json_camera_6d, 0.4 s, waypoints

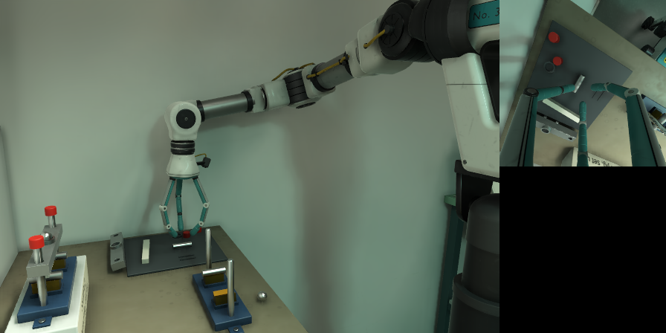R -174 165 957, -4 98 19, 36 19 -91, 38, tips 0 -25 200, 22 13 199, -22 12 199. Base. Camera 416, 0 -98 -21
{"arm": {"position": [-0.174, 0.165, 0.957], "rotation": [0.934, -0.035, 0.356, 0.356, 0.195, -0.914], "gripper": 0.038, "thumb": [0.000, -0.025, 0.200], "index": [0.022, 0.013, 0.199], "middle": [-0.022, 0.012, 0.199]}, "base": [0.000, 0.000, 0.000]}

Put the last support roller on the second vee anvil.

{"arm": {"position": [-0.176, 0.209, 0.971], "rotation": [0.948, -0.032, 0.315, 0.315, 0.196, -0.928], "gripper": 0.038, "thumb": [0.000, -0.025, 0.200], "index": [0.023, 0.013, 0.199], "middle": [-0.022, 0.013, 0.200]}, "base": [0.000, 0.000, 0.000]}
